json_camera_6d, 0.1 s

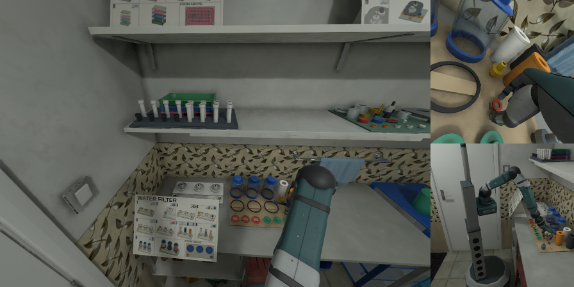R 450 423 905, 0 86 50, 55 -42 72, 17, tips 15 25 124, 15 69 126, 6 44 74. Base. Camera 847, 0 -86 -50
{"arm": {"position": [0.450, 0.423, 0.905], "rotation": [-0.833, -0.277, 0.480, 0.554, -0.421, 0.718], "gripper": 0.017, "thumb": [0.015, 0.025, 0.124], "index": [0.015, 0.069, 0.126], "middle": [0.006, 0.044, 0.074]}, "base": [0.000, 0.000, 0.000]}

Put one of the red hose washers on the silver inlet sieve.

{"arm": {"position": [0.449, 0.423, 0.905], "rotation": [-0.832, -0.277, 0.480, 0.554, -0.421, 0.718], "gripper": 0.015, "thumb": [0.015, 0.027, 0.124], "index": [0.015, 0.067, 0.126], "middle": [0.006, 0.043, 0.073]}, "base": [0.000, 0.000, 0.000]}
